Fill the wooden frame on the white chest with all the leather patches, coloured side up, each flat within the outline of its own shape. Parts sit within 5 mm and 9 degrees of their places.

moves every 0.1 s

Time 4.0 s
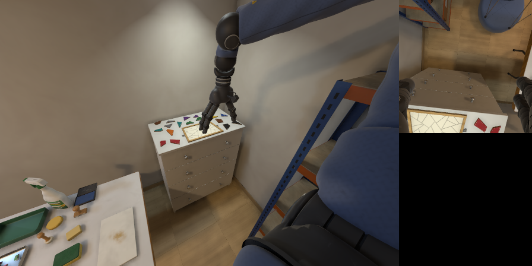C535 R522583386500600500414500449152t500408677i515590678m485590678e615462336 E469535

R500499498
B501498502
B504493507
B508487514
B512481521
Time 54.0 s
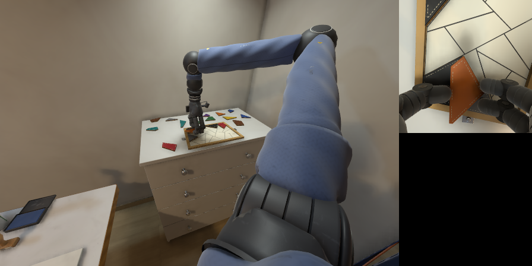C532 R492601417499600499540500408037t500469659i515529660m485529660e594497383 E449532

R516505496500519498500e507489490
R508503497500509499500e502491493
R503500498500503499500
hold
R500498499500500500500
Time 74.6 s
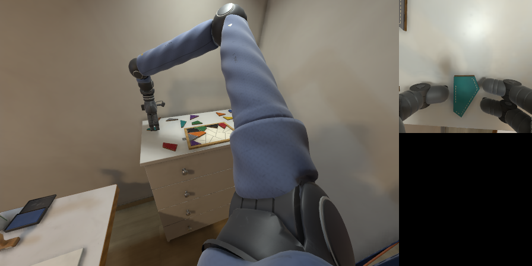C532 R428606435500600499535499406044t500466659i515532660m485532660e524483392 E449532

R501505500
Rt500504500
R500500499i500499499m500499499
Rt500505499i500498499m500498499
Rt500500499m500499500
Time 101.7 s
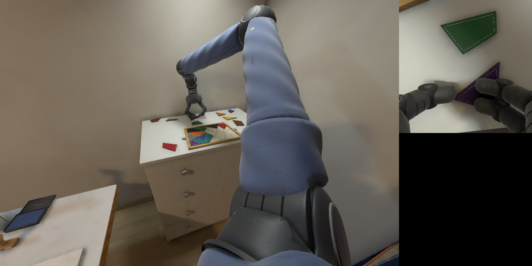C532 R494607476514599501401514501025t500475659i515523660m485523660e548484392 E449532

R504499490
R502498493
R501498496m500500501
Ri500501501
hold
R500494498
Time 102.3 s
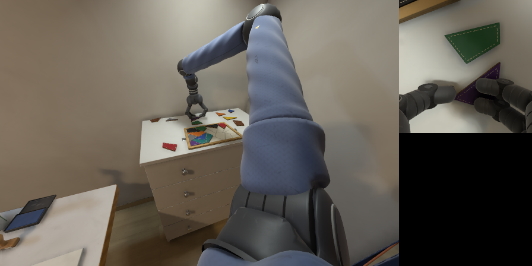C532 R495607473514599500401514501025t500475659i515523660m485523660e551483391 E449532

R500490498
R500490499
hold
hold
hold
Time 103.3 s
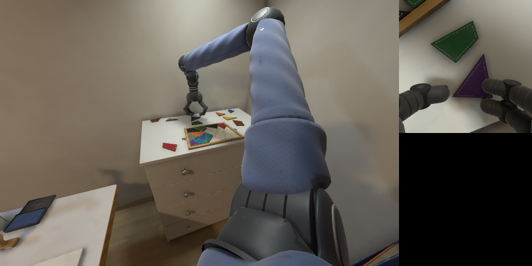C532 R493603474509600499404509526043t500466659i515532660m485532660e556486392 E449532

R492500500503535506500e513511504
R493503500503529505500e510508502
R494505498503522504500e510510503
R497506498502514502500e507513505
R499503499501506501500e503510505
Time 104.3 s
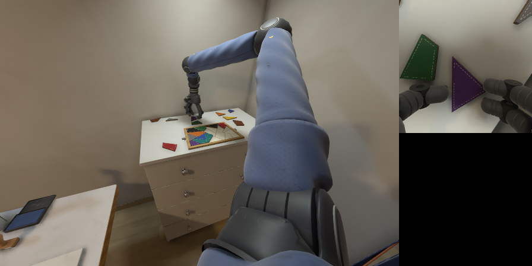C532 R489606474499600501432498574046t500465659i515533660m485533660e563491393 E449532

R500502498
R500505498
hold
R500500499
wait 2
Rt500502500i500496500m500496500
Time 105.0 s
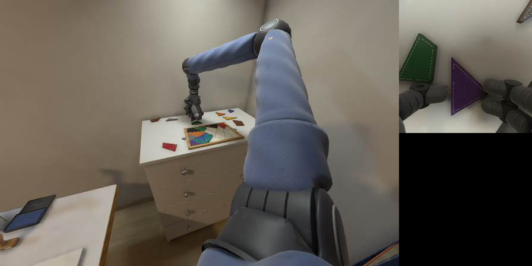C532 R489608474499600501432498574045t500465659i515533660m485533660e563492394 E449532

Rt500503500i500495500m500495500
Rt500504500i500495500
Rt500506500i500495500m500495500
Rt500500499i500500501m500500501
Rt500502498i500498499m500499499
Rt500503498i500497498m500497498
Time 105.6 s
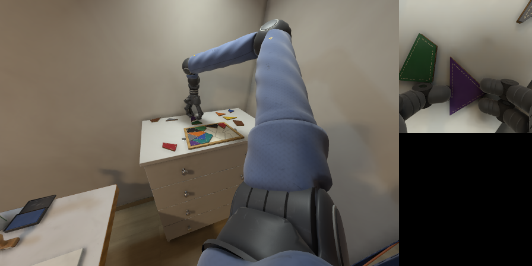C532 R489608474499600501432498574039t500468659i515529661m485529660e563492394 E449532

Rt500505498i500496498m500496498
R500497498
R500492498t500506498
R501486497
R505483489500502500500i500495498
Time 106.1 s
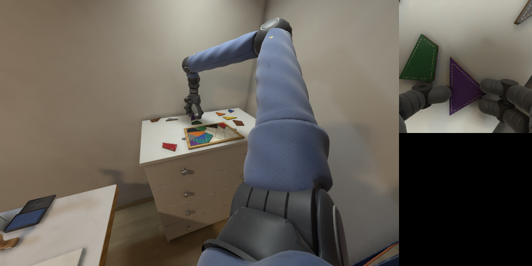C532 R489606474499600501432498573038t500468659i515529660m485529660e563491393 E449532

R510483478500504500500
R517486464500506500500
R521488454500508500500
R523493450500509499500
R523496452499509499500
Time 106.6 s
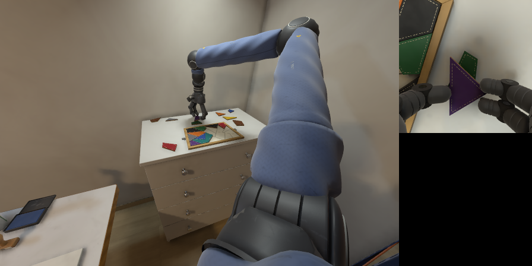C532 R497600456499600503441497581038t500468659i515529660m485529660e583493387 E449532

R522499453499508499500
R520499454499508500500
R520499456499508499500e533516489
R519499459498507499500e524499484
R517499461498507499500e517479476
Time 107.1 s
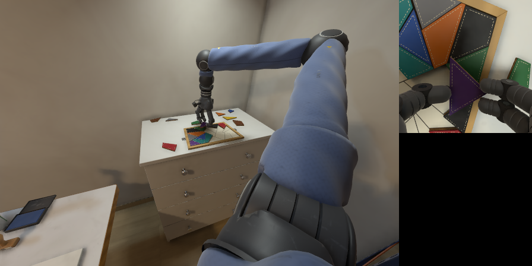C532 R507600435499600503452497588038t500468659i515529660m485529660e603500379 E449532

R517498461499507499500e513467470
R520499457499507500500e512458461
R523500452499508500500e513456455
R521503455499508500500e512467461
R517506464499507500500e513486475
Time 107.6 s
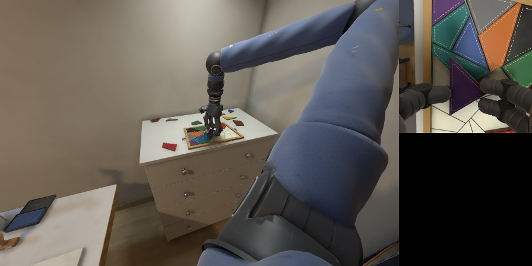C532 R518601411500600503466498594038t500468659i515529660m485529660e610479359 E449532

R511506478499504500500e512499489
R505504488499502500500e508504497
R501501495
R500499497
R500498498
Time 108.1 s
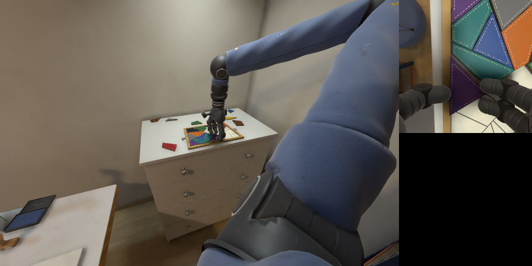C532 R521603405500600502470498595038t500468659i515529660m485529660e613479356 E449532

hold
hold
R500500500
R499501500
R499502500
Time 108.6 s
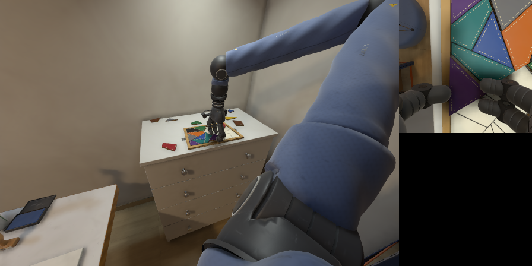C532 R521604405500600501470499595038t500468659i515529660m485529660e613479356 E449532

R500503499
R500503499
R500502498
R499500498
R498499497
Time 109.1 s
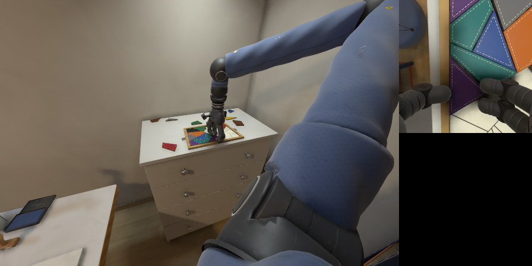C532 R520605405500600501469499595038t500468659i515529660m485529660e613480357 E449532

hold
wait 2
Rt500503499i500497499m500497499
Rt500501500i500499500m500499500
Rt500499500i500501500m500501500
Rt500497500i500503500m500503500
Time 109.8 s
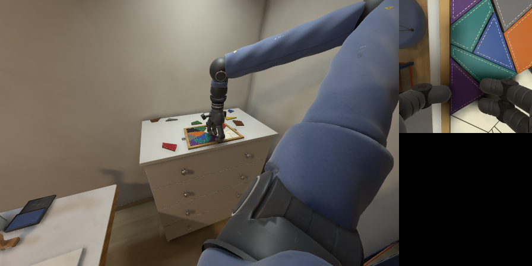C532 R520605405500600501469499595039t500468659i515529660m485529660e613480358 E449532

Rt500496500i500505500m500505500
hold
hold
hold
R500496499
R500493498
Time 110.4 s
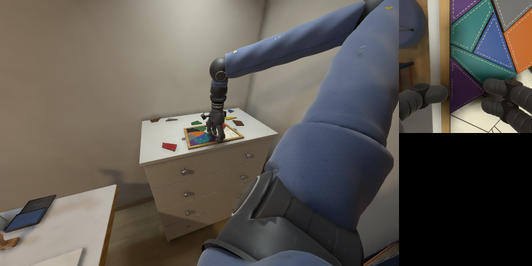C532 R520605405500600501469499595047t500464659i515534660m485534660e613480357 E449532

R497489497500496501500
R491485496500489501500
R483485494500479500500
R473490490500467499500e480489509
R466495488500457500500e475488511
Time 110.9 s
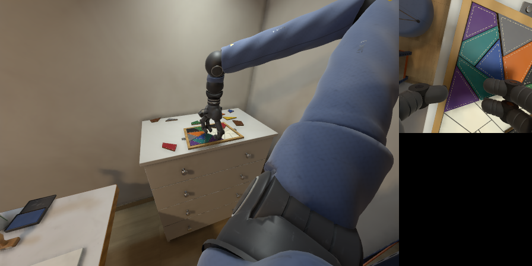C532 R513600403499600501442499582047t500464659i515534660m485534660e607476358 E449532

R464498487500454500500
R464499487500454501500
R463499487500454501500
R464498487500454501500e469489511
R463498487499454501500e468487509
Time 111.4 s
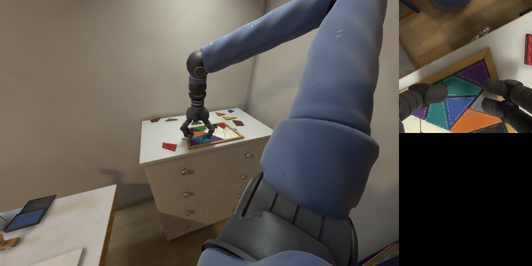C532 R494600396499600501401499511047t500464659i515534660m485534660e591468364 E449532

R463499487499454501500
R464501487500454501500
R464503487500454501500e473505519
R464506487499454501500e473510522
R467510489499457501500e469505517
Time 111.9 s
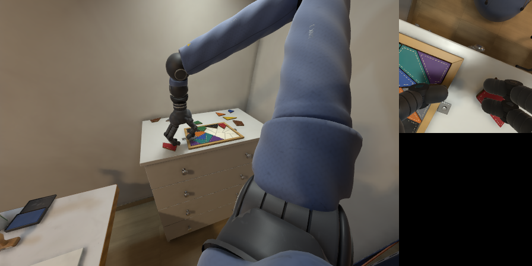C532 R475601390500600499426499433047t500464659i515534660m485534660e572465370 E449532

R472510490500465501500e476507517
R480507492500476501500e488516520
R490504495500486501500e497515515
R496502497500494501500
hold
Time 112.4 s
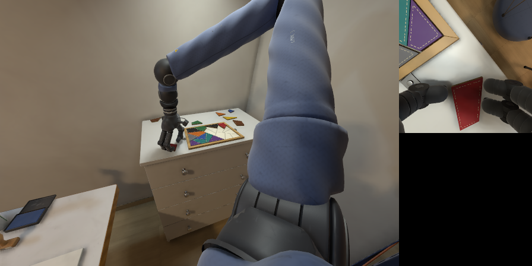C532 R466605387500600499459499409047t500464659i515534660m485534660e564468376 E449532

hold
R500499499
R500499499500500500500
R500500499
R501503499
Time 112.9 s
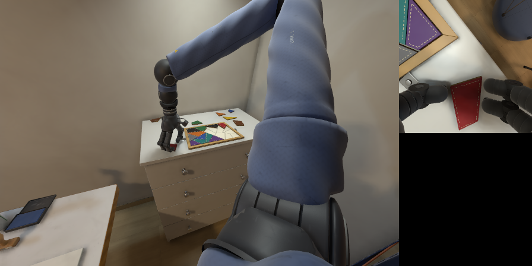C532 R466606387499600499459498409047t500464659i515534660m485534660e564468377 E449532

R501505500
hold
hold
hold
Rt500502500i500497500m500498500
Rt500504500i500495500m500495500
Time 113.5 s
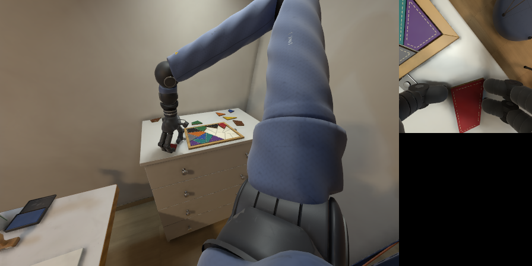C532 R466607388499600499459498409047t500464659i515533660m485534660e564469377 E449532

Ri500495500
Rt500503500i500495500m500495500
Ri500499500m500499500
Rt500504499i500498499
R500499498t500506498i500497499m500498499
Rt500506497i500496498m500496498
hold
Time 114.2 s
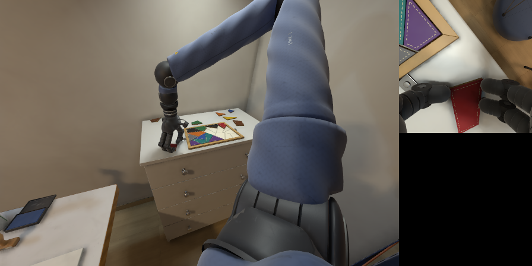C532 R466607387499600499459498409040t500468659i515530661m485531660e564469377 E449532

R500494499t500506498i500495498
R501488499
R504484502500493500500
R508484506500485500500
R514486512500474500500
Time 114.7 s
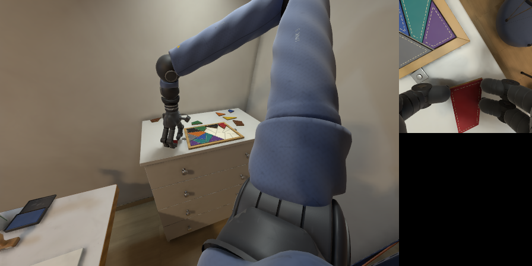C532 R468602389499600499468498405040t500468659i515530660m485531660e567467375 E449532

R520490516500466500500
R522494518500461500500
R523497519500459500500
R523498519500458500500
R523498520501458500500
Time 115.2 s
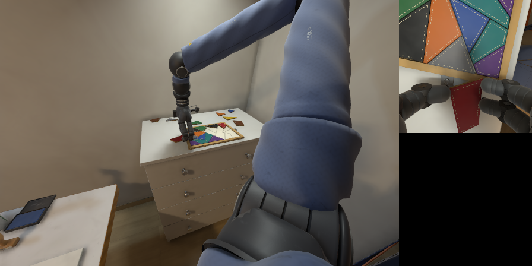C532 R480600400500600498544498410040t500468659i515530660m485531660e575466370 E449532

R522498520501458500500
R522498519501458499500
R523498519501458499500
R523497519501458500500
R523498519501458500500e503493491
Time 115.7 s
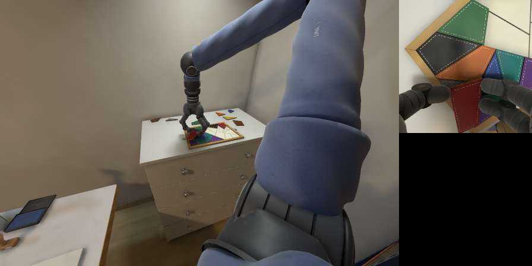C532 R492600411501600499594499466040t500468659i515530660m485531660e579463365 E449532

R523498519501459500500e500492491
R523498520501458500500
R523499520500458500500
R523499520501458500500
R522501519501461500500e501499498
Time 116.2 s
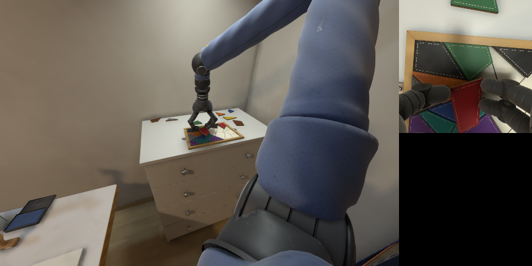C532 R503600422501600500594499534040t500468659i515530660m485531660e580458360 E449532

R519504515501467500500e512513508
R514506511501475499500e520524515
R508505505501485499500e517523514
R503502501500493500500e509515510
R500499499
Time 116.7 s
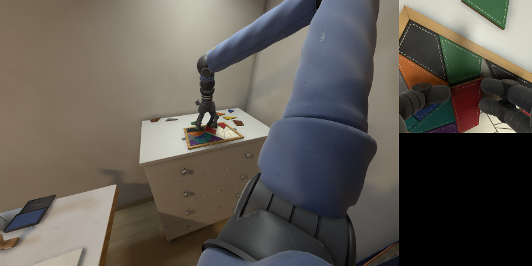C532 R509603427501600501573499568040t500468659i515530660m485531660e587466363 E449532

hold
hold
hold
hold
R501500499501501500500
R501501499
